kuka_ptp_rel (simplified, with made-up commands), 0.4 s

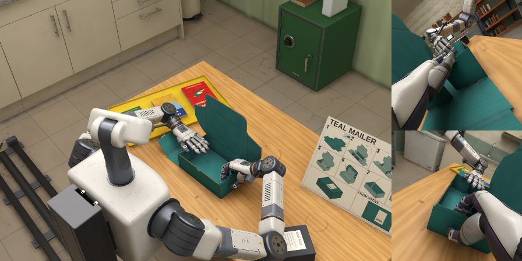R joints 44 22 -48 79 98 -74 -49, 501 1 53, -28 31 -91, 7 95 31, 31, tips 16 26 124, 21 70 125, 4 72 125, -13 76 122, -27 70 109. L joints 53 43 -68 52 142 -85 -105, 531 241 10, -13 -53 -84, 7 84 -54, 29, tips 51 -105 74, 27 -145 95, 4 -154 102, -17 -145 97, -40 -122 86. Torso joints 681. Base. Camera -428 -854 1500, 49 54 -68, 70 -71 -6

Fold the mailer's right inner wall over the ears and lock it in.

R: PTP_REL {A1 -0.45, A2 0.35, A3 0.05, A4 -0.24, A5 0.01, A6 -0.11, A7 -0.74}
R: GRIP(8.2)
R: SET_thumb({thumb_x 0.1, thumb_y 7.3, thumb_z -1.3})
R: SET_index({index_x 0.1, index_y -4.9, index_z -1.0})
R: SET_middle({middle_x 0.1, middle_y -4.0, middle_z -0.1})
R: SET_ring({ring_x 0.1, ring_y -2.5, ring_z -0.2})
L: PTP_REL {A1 -0.03, A2 0.12, A3 0.01, A4 0.33, A5 -0.03, A6 0.19, A7 0.12}
L: GRIP(30.5)
L: SET_little({little_x -0.7, little_y -3.5, little_z -4.9})
